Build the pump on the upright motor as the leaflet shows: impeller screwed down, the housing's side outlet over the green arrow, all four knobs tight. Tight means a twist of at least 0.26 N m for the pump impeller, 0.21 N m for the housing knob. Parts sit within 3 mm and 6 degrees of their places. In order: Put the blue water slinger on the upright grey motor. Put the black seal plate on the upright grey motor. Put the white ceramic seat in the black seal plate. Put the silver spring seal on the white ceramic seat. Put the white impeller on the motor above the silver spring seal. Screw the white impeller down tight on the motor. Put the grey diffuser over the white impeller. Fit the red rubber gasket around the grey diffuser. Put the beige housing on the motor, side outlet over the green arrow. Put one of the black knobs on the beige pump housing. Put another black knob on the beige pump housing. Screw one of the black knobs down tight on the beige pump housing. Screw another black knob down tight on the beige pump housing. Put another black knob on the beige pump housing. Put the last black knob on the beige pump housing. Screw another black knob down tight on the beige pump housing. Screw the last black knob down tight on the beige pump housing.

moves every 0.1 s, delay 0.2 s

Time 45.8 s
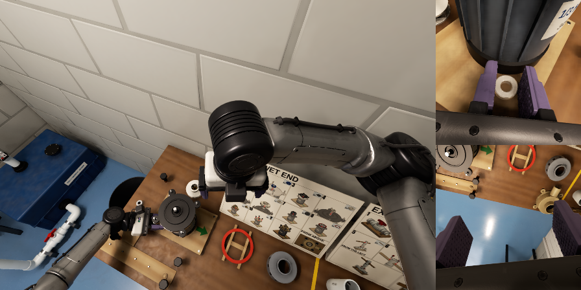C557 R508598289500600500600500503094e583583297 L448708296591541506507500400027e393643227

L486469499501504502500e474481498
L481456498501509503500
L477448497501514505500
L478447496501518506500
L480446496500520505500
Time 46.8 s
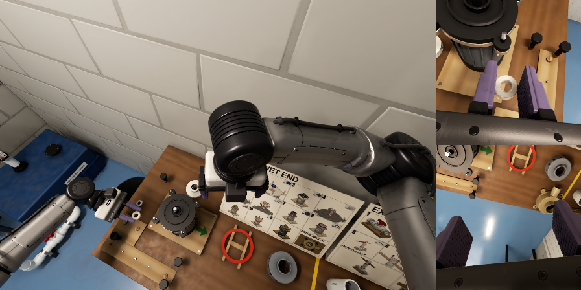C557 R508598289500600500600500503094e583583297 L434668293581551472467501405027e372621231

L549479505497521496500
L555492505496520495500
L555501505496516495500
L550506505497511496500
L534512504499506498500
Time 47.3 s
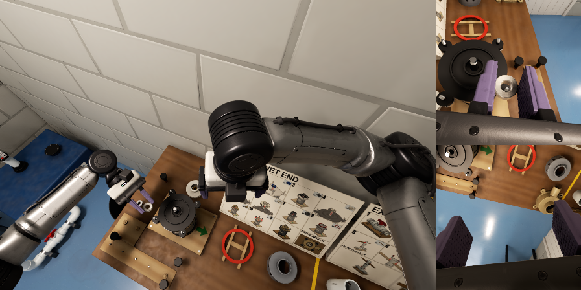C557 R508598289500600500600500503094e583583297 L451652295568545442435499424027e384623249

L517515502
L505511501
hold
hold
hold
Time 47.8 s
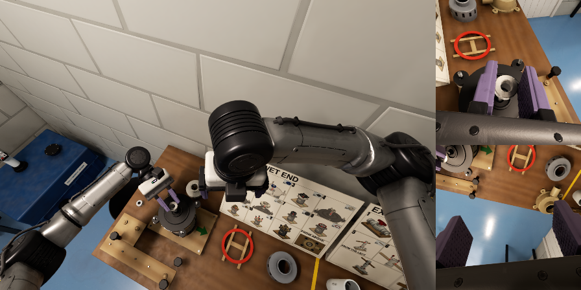C557 R508598289500600500600500503094e583583297 L467657297563541434427500431027e397628258

L500505500
L500510499499500499500
L500513499
L500513500
L500511500
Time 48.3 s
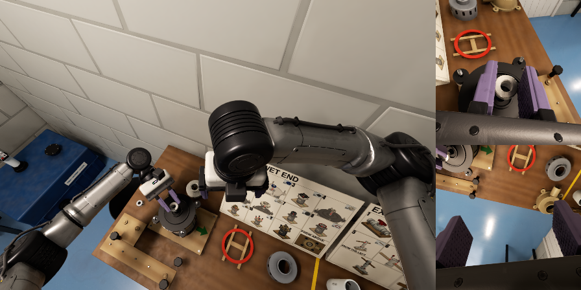C557 R508598289500600500600500503094e583583297 L467659297563541434427500431027e398629257

L500510500
L500511500
L500513500
L500511500
L500508500
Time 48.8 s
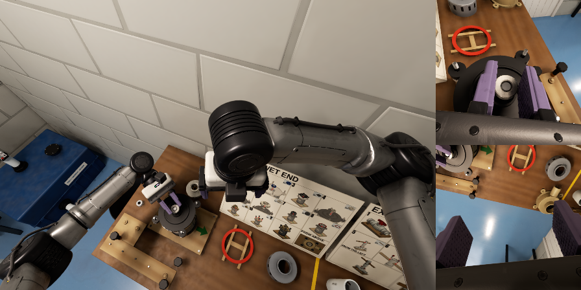C557 R508598289500600500600500503094e583583297 L467665297563540433427500431027e400630257

L500504500
hold
hold
hold
L500500500499500500515
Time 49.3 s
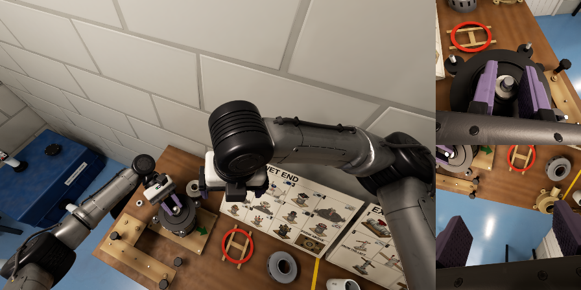C557 R508598289500600500600500503094e583583297 L467669297563540433427500431027e401631257

L500500500499500500510
L500500500500500500500
hold
hold
hold
L500495500
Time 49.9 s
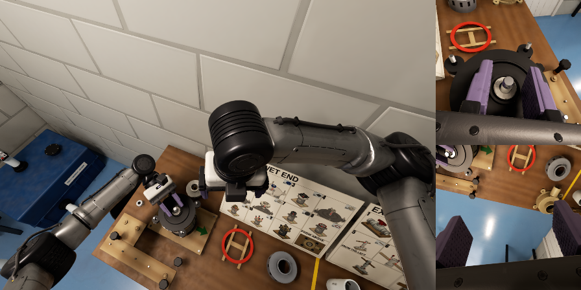C557 R508598289500600500600500503094e583583297 L467669297563540433427500431037e401631257

L500487501e494493502
L494480509503500502500
L485477523507500507500
L477482537511500512503
L471492545515499515500
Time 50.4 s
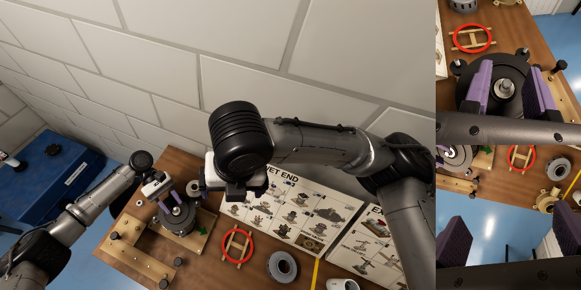C557 R508598289500600500600500503094e583584297 L465663299562543434427500431037e399629258

L466507543518499517500
L461519536519499518500
L458530525519499519500
L457538513519499519500
L458543503519499519500
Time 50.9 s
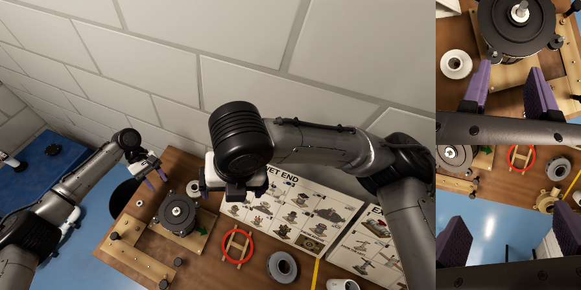C557 R508598289500600500600500503094e583584296 L448665319546575452429499430040e397618266

L460545496519499518500
L462546492519499518500
L464546491519499518500e480504477
L468547492518499516500
L471548494515499513500
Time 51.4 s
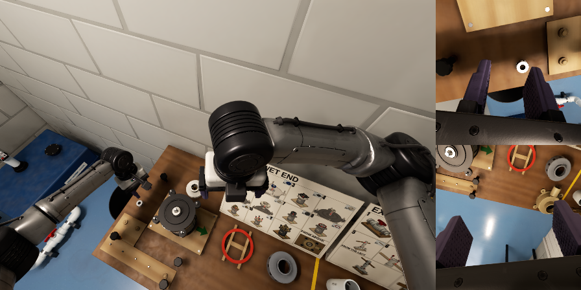C557 R508598289500600500600500503094e583584297 L427687319517597482430499428040e387619258

L480542495509500509500
L490532497504500504500
L497518500
L499507500
hold
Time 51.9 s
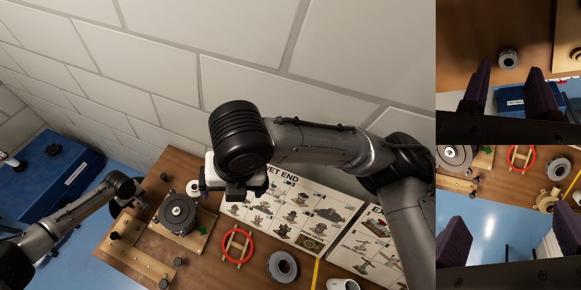C557 R508598289500600500600500503094e583583297 L416707317500600499431500428040e385623251

L501500500
hold
hold
L500504500
L500509500
L500513500501500501500
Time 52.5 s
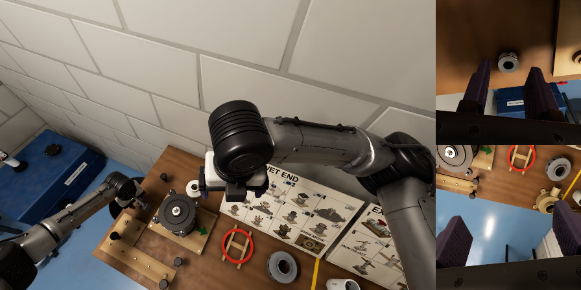C557 R508598289500600500600500503094e583583297 L416708317500600500431500428040e386624251

L499515500
L499513500
L500511500
hold
hold
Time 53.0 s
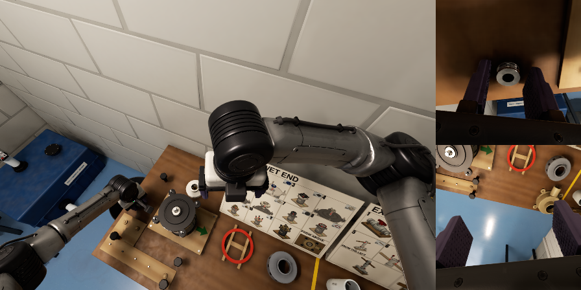C557 R508598289500600500600500503094e583583297 L416715317500600500431500428040e389627251

L500500500
L500500500500500500477
hold
hold
hold
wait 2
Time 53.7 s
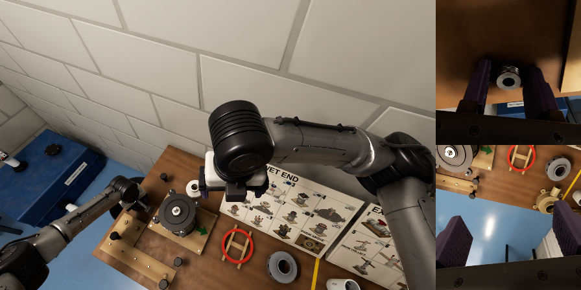C557 R508598289500600500600500503094e583583297 L416716317500600500431500428036e390628251

hold
hold
L500496500
L500488500
L501475500500502500500
L504461499500504500500e480481499
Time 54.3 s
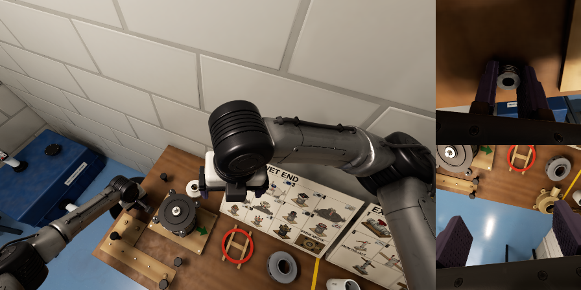C557 R508598289500600500600500503094e583583297 L416715317500600500431500428025e390628251

L508451497499507500500e478476499
L511446496499511500500
L514446494499513500500
L516447494500514500500
L517447494500515499500
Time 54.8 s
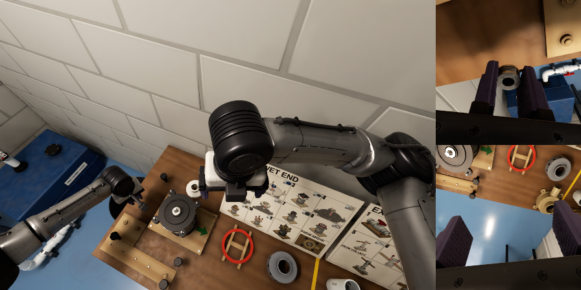C557 R508598289500600500600500503094e583583297 L420692315499600501423500437025e381619250

L519447493499515499500
L523450491499514500500
L529453489499514500500e499484512
L536459487500515500500
L542467485499515500500
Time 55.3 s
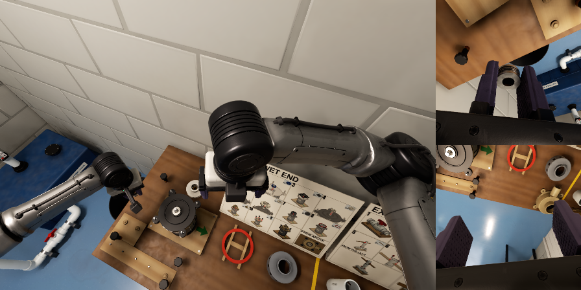C557 R508598289500600500600500503094e583583296 L430666311500600501409500458025e375609251

L548478482499514500500
L551488480499514500500
L550499480500512500500
L547509482500509500500
L536517486500506500500
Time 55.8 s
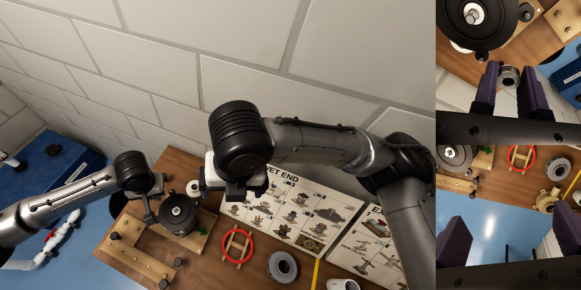C557 R508598289500600500600500503094e583583297 L453653303499600500402500483025e382608260

L519519493
L505515498
L500508499500500499500
L500502500
hold
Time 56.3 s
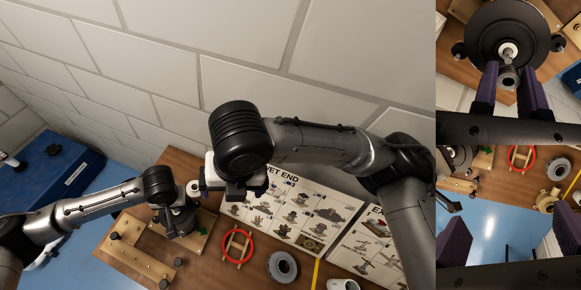C557 R508598289500600500600500503094e583583297 L466660298499600500401499490025e391615265

hold
L500505501
L500510500
L500513500e501502499
L500512500501500500500
L500511500
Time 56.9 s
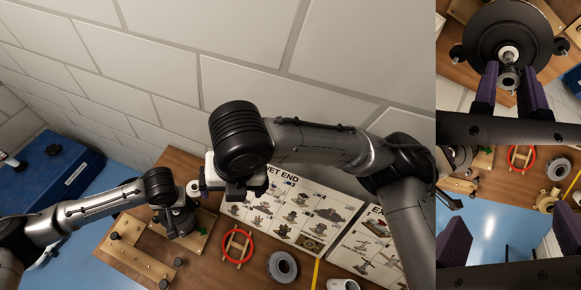C557 R508598289500600500600500503094e583583297 L466663298500600500401500490025e391616264

L500510499
L500511500
L500512500
L500510500
L500506500
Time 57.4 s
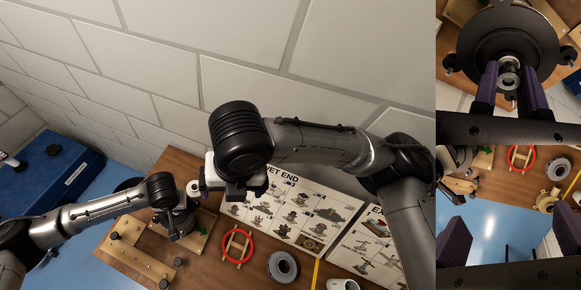C557 R508598289500600500600500503094e583583297 L466669298500600501401500490025e392618263

L500503500
hold
hold
L500500500
L500500500500500500514
L500500500500500500510
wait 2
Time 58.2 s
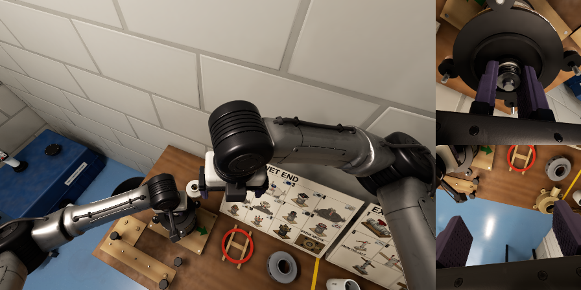C557 R508598289500600500600500503094e583583297 L466672298500600501401500490025e392619262

hold
hold
L500499500
L500493500
L500486503500499500500
L503480514500497500500
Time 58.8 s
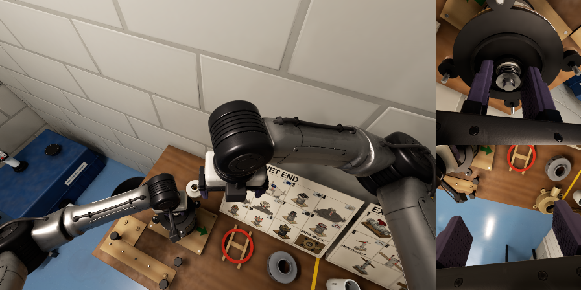C557 R508598289500600500600500503094e583583297 L466671298500600501401500490035e392619262

L507478527499493500519
L512487539499489500500
L514502545500487500500
L513517545500486500500e531503517
L512528541500486500500e532506514
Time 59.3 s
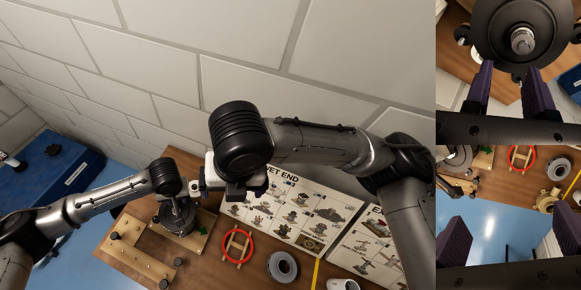C557 R508598289500600500600500503094e583583297 L468663308500600500402500481040e397616268

L509537534500486500500e531511509
L508544526500486500500e530515504
L506548520500485500500
L505550516501486500500
L503550512501488500500
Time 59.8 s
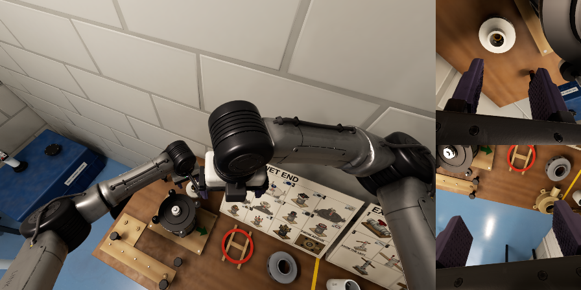C557 R508598289500600500600500503094e583583297 L473678328500600499410500457054e413620274

L502547509501491500500
L501536505
L501524502
L500511500
hold
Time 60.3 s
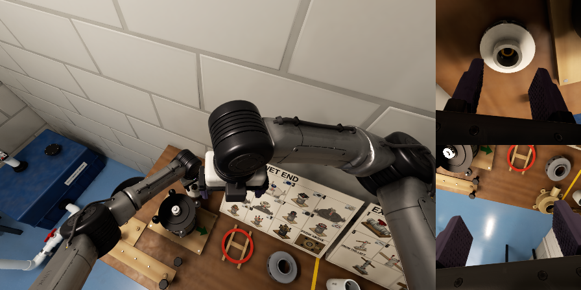C557 R508598289500600500600500503094e583583297 L475701334500600499419500441054e427628273

hold
L500506500
L500512500
L500516499
L499516500500499501500
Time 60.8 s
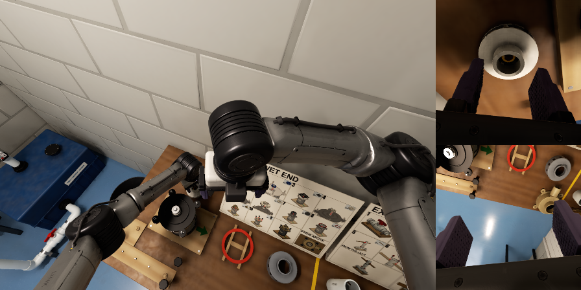C557 R508598289500600500600500503094e583583297 L475705334500600500419500441054e429629273

L499515500
L501512500501500500500
L500508500
hold
hold
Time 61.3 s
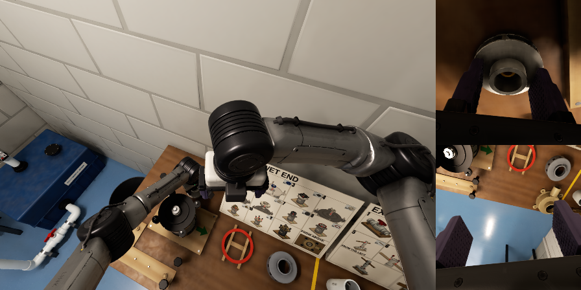C557 R508598289500600500600500503094e583583297 L475712334500600500420500440054e435631272

L500499500500500500474
hold
hold
hold
hold
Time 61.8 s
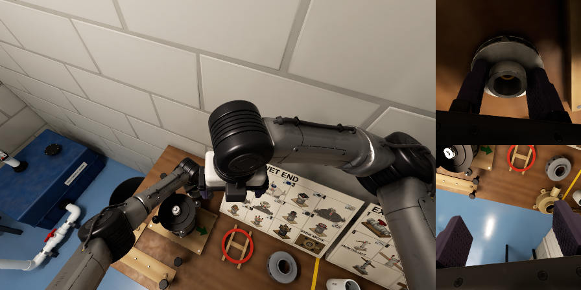C557 R508598289500600500600500503094e583583297 L475713334500600500420500441044e435631272

hold
L501499500
L501491500
L500481500e486493504
L499465501500497500500e477488506
L499452501500494500500
